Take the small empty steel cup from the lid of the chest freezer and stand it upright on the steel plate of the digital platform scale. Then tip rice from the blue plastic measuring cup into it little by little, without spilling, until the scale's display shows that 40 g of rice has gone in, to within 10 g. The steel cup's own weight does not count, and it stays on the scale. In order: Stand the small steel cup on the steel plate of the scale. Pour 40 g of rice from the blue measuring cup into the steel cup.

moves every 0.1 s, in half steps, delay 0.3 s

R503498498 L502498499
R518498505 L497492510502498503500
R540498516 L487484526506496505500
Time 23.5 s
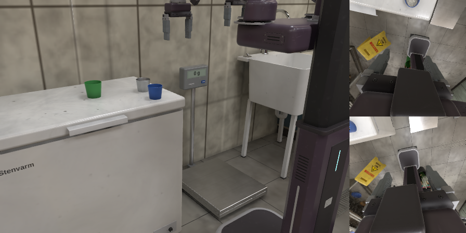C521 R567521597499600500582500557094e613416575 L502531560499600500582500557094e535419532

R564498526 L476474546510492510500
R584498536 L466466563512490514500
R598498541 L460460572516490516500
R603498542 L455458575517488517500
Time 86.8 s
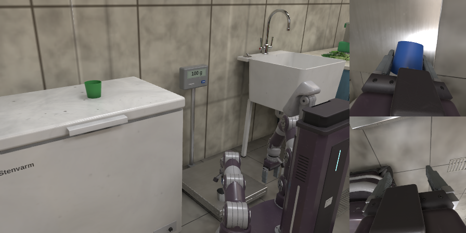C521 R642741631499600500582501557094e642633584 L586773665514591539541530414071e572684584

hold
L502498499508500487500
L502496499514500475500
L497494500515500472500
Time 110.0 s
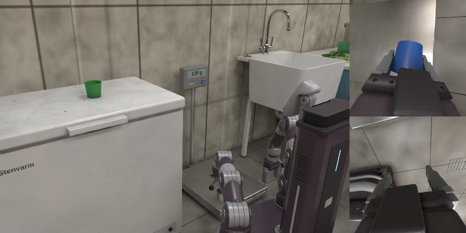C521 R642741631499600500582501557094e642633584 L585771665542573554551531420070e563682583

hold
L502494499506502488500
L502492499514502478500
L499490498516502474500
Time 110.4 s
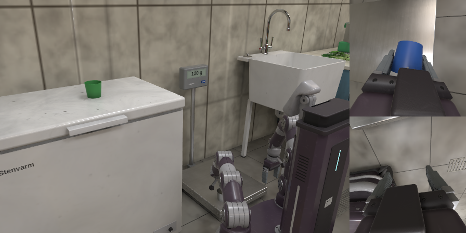C521 R642741631499600500582501557094e642633584 L586772665541573554551531420070e563682583

L496490498513500476500
L496492501510500486500
L500496500503500498500
L502502499492500510500
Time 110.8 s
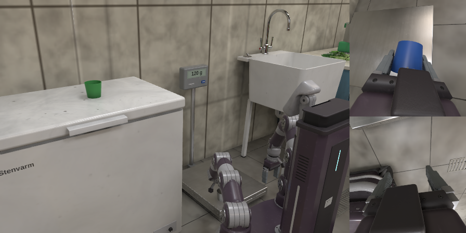C521 R642741631499600500582501557094e642633584 L586771665551563559554530421070e560684583

L503504500486500522500
L503504500487500524500
L501502502489500520500
L500500500494500512500
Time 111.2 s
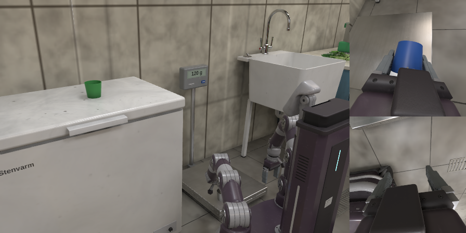C521 R642741631499600500582501557094e642633584 L585770665552561560554530422070e559685583

hold
hold
hold
hold
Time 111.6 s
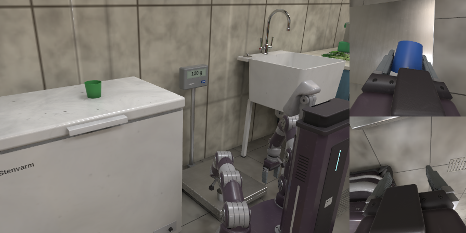C521 R642741631499600500582501557094e642633584 L586771665543572554550531419070e562683583

hold
L500494497506500488500
L499492498513500476500
L496490501516500474500
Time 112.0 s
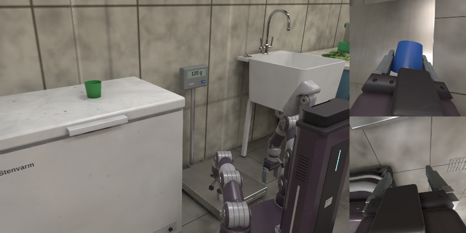C521 R642741631499600500582501557094e642633584 L586771665543572554550531419070e563682583

L497488500516500474500
L496492498510500483500
L499498498502500496500
L503502500494500512500
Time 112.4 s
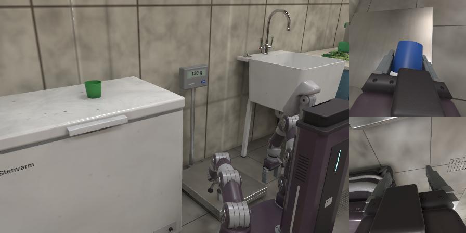C521 R642741631499600500582501557094e642633584 L586770665552562559554530421070e559685582

L503504500487500524500
L503502500487500524500
L501502502489500520500
L500500500494500512500
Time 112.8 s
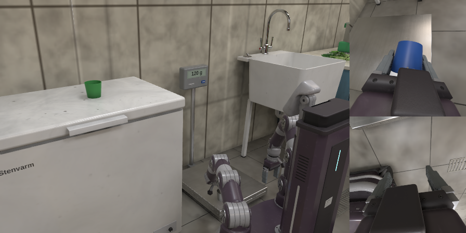C521 R642741631499600500582501557094e642633584 L585770665554559560555529422070e558686582

hold
hold
L500498500
hold
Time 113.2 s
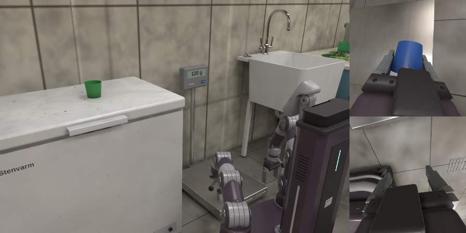C521 R642741631499600500582501557094e642633584 L586771665545570555551531420070e562683583

L500498500501500502500
L500500500497500507500
L502502499492500513500
L503504498488500521500
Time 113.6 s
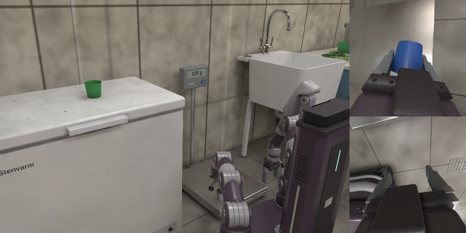C521 R642741631499600500582501557094e642633584 L586771665545570555551531420070e562683583

L503504500485500528500
L501502502485500530500
L503500500484502533500
L501498502488506535500
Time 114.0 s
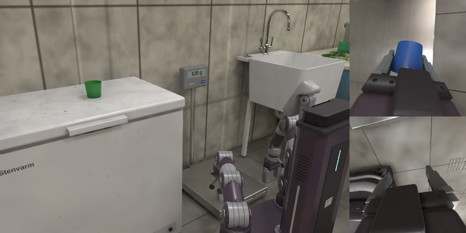C521 R642741631499600500582501557094e642633584 L586772665538578551548531418070e565682583

L498494501493508535500
L500492500495512535500
L499492498498514536500
L499490498501516533500
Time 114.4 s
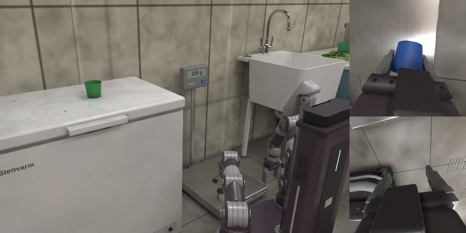C521 R642741631499600500582501557094e642633584 L587773665518590540538532413070e571683584

L502490499500518532500
L502490499499518533500
L500490497499518533500
L498484494496518532500
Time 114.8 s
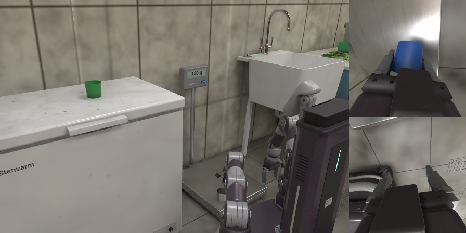C521 R642741631499600500582501557094e642633584 L586771665498592538520538410070e578684584

L490474490496516532500
L477466470494520526500
L463464450491526521500
L455468439490532517500
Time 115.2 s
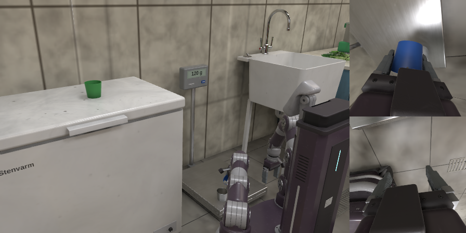C521 R642741631499600500582501557094e642633584 L586769665481591538498538408070e583686583

L451474434490534514500
L450478432492532510500
L452482436492532510500
L456486445495532513500
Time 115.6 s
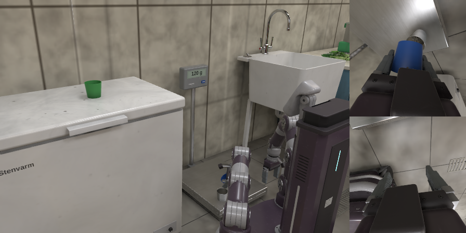C521 R642741631499600500582501557094e642633584 L579762656473588539473532409070e582672578

L464490459497532517500
L475492481499530520500
L484494502504526524500
L495496521510522528500
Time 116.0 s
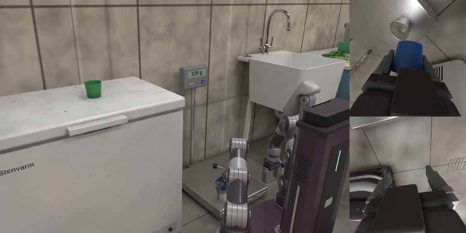C521 R642741631499600500582501557094e642633584 L569758643475587542448525418070e576658571

L504498537512520528500
L511500551515518528500
L519500562517518527500
L525502570521516527500
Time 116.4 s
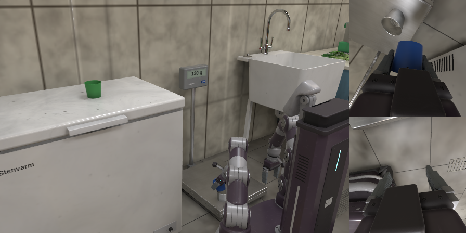C521 R642741631499600500582501557094e642633584 L565757643469581550429515431070e576658570

L527502574523514526500
L529502570522512524500
L527500559518510519500
L521500544514508512500
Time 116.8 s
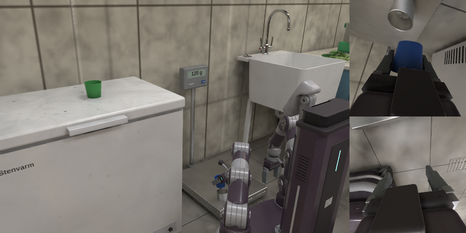C521 R642741631499600500582501557094e642633584 L569758656461567563418506442070e582668575

L513500530509506509500
L506498513506502505500
L502498503
hold
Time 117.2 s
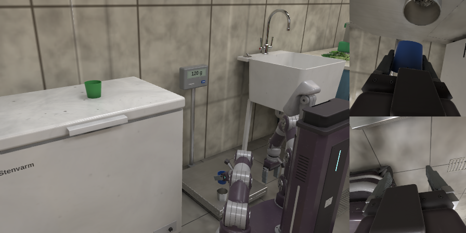C521 R642741631499600500582501557094e642633584 L574759669457552573414500449070e586680579

hold
hold
hold
hold
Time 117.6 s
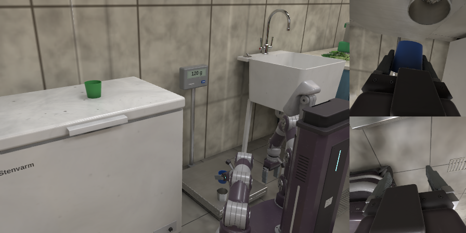C521 R642741631499600500582501557094e642633584 L575759671456549575414500450070e587683580

L498496501
hold
hold
hold
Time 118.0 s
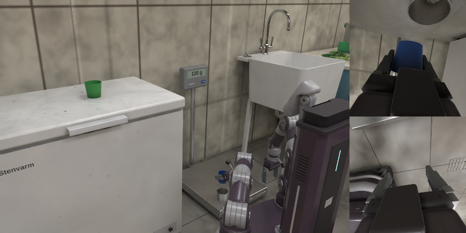C521 R642741631499600500582501557094e642633584 L575759671456549575414500450070e587683580

R500496500
R500492500 L499492498
R500486500e501488502 L499484498e500486500
R499478498e501478504 L500478500e500478500
R499472498e501472504 L500472500e500474500
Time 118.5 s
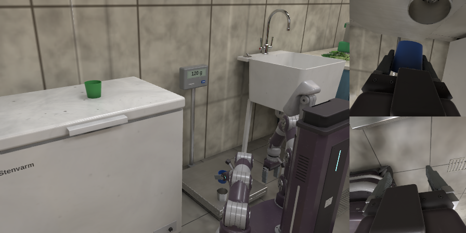C521 R642741631499600500582501557094e642633584 L575759671456550575414500450070e587683580

R499468498e500470503 L502468499e500468500
R500462500e501464502 L502460499e500462500
R500456500e500460500 L500454500e499458498
R500450497e499458496 L499450498e499454498
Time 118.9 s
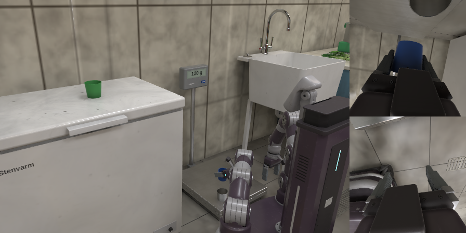C521 R642736631499600500582501557094e642628584 L575754671456549575414500450070e587678580

R500448497e501456494 L499448498e499452498
R500452500e500458500 L500450500e499454498
R500456500e500458500 L500454500e500458500
R500458500e501460502 L500458500e500460500
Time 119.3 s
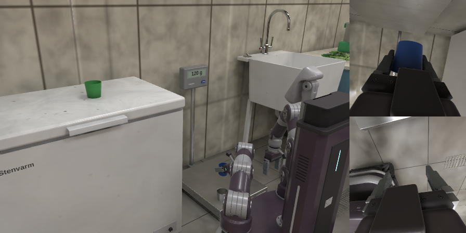C521 R642726631499600500582501557094e642620583 L575744671456549575414500450070e587669580

R499458498e501460502 L499458498e500460500
R499458498e501460502 L500458497e500460500
R499456498e500458500 L502456499e500458500
R500456500e500458500 L500454500e500458500
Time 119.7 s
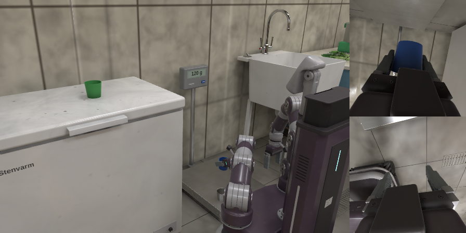C521 R642716631499600500582501557094e642610583 L575734671456550575414500450070e587659579

R502458499e501460502 L499458498e499460498
R500460497e501462502 L499462498e500462500
R499458498e500460500 L500456500e500458500
R499458498e500458503 L500456500e500458500
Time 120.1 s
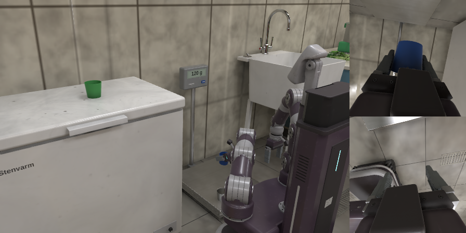C521 R642707631499600500582501557094e642601583 L575725671456550575414500450070e587650579

R500456500e501458502 L500456497e499458498
R500456500e500460500 L500456497e499460498
R500458497e500462500 L500458500e499460498
R500460497e500460500 L500458500e500460500
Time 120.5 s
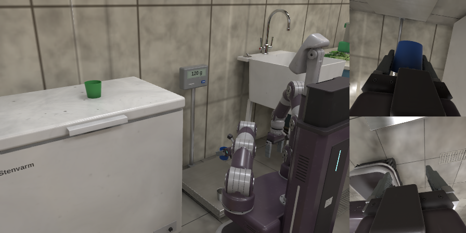C521 R642698631499600500582501557094e642592583 L575716671456550575414500450070e587641580

R499460498e500460503 L499460498e500460500
R499456498e500458500 L499456498e500458500
R500456500e501458502 L499456498e500458500
R500454500e501458502 L500454497e499458498
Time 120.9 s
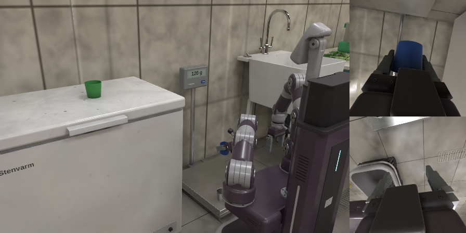C521 R642689631499600500582501557094e642583583 L575707671456550575414500450070e587632579

R499458498e500460500 L502458499e499460498
R500460497e500462500 L500458500e500462500
R499462498e501462502 L499460498e500462500
R499462498e500462503 L499460498e500462500
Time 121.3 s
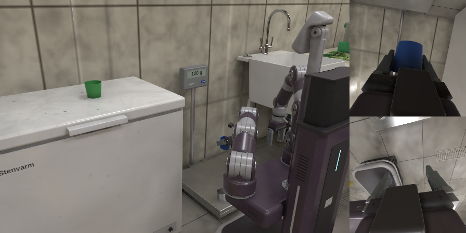C521 R642680631499600500582501557094e642574583 L575698671456549575414500450070e587623579

R499458498e501462502 L500458500e500462500
R502456499e500460500 L500456500e500460500
R500456497e500460500 L500456497e500458500
R499460498e501460502 L500458497e500460500
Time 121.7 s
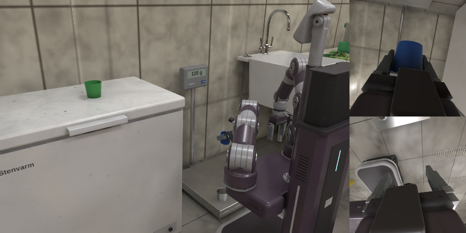C521 R642672631499600500582501557094e642565583 L575689671456550575414500450070e587614579

R499460498e500462503 L499460498e500462500
R499458498e500460500 L499458498e500460500
R499458498e500460500 L500458497e500460500
R500458497e501462502 L500458497e500462500
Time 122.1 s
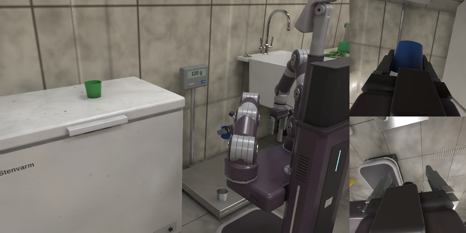C521 R642662631499600500582501557094e642556583 L575680671456550575414500450070e587605579

R502462499e500462503 L499462498e500464500
R500460500e500462503 L500458500e500462500
R499460498e501462502 L500458500e500462500
R500460497e501462502 L500460497e500462500
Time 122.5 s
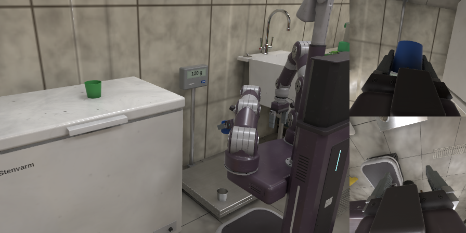C521 R642654631499600500582501557094e642547583 L575671671456550575414500450070e587596579

R500464497e501464504 L500466497e500466500
R499470498e500466507 L499472498e500472503
R499478498e500474507 L499478498e500478503
R499484498e500484503 L499482498
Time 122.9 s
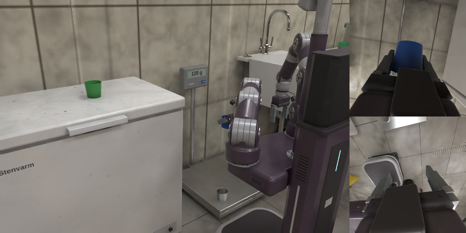C521 R642645631499600500582501557094e642539583 L575663671456550575414500450070e587588579

R499490498 L500488497
hold
hold
hold
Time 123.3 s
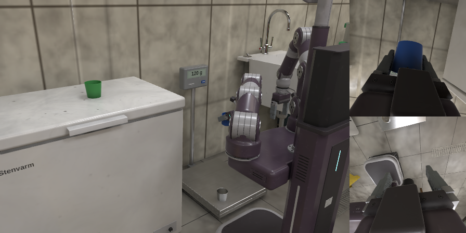C521 R642642631499600500582501557094e642533584 L575659671456550575414500450070e587583580

R500496497
R500490497e501492502 L499490498e500492500
R500478497e501480502 L499478498e500482500
R499468498e500470503 L499466498e500470500
R499458498e499464498 L500456497e499460498
R499448498e500460493 L500450497e499454498
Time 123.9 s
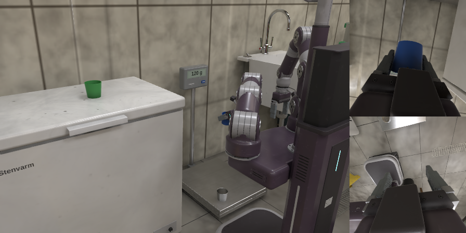C521 R642640631499600500582501557094e642532584 L575658671456549575414500450070e587582580

R500452497e500460497 L500454497e499458498
R500460497e501462502 L499458498e500462500
R499462498e501464502 L500460500e500462500
R499458498e500462500 L499458498e499460498
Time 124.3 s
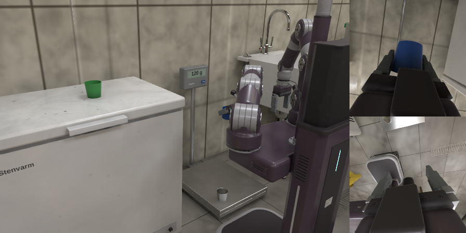C521 R642630631499600500582500557094e642524583 L575648671456550575414500450070e587573579

R500460497e501462502 L500460497e499462498
R500464497e501464504 L500462497e500464500
R499462498e500464503 L499460498e500464500
R499460498e500464500 L499460498e499462498
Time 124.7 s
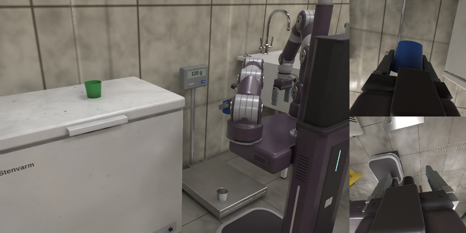C521 R642622631499600500582501557094e642516583 L575640671456550575414500450070e587565579

R500462497e501464502 L500462497e500464500
R500462497e501464502 L500460497e500464500
R499462498e500464500 L499460498e500464500
R499464498e501466502 L499464498e500466500
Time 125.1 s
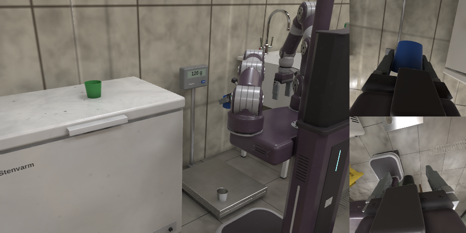C521 R642614631499600500582501557094e642508583 L575632671456550575414500450070e587556579

R500464497e501464502 L500464497e500466500
R500468497e501466504 L500468497e500468500
R499478498e500472510 L499478498e500478503
R499490498 L499490498
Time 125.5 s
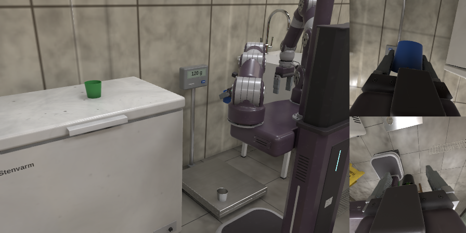C521 R642606631499600500582501557094e642500583 L575624671456550575414500450070e587548579

hold
hold
hold
hold
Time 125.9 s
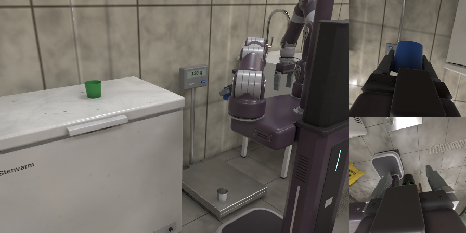C521 R642603631499600500582501557094e642494584 L575621671456550575414500450070e587544580

L484488487499498498500
L466478475499496498500
L451470466496494498500
L441464458496492498500
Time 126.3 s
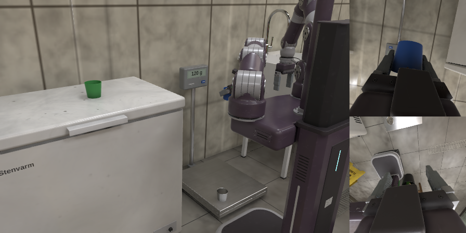C521 R642603631499600500582501557094e642494584 L575620671456550575414500450070e587544580

L431456451496490498500
L422454445496486498500
L418452443496486498500
L419452440496486498500
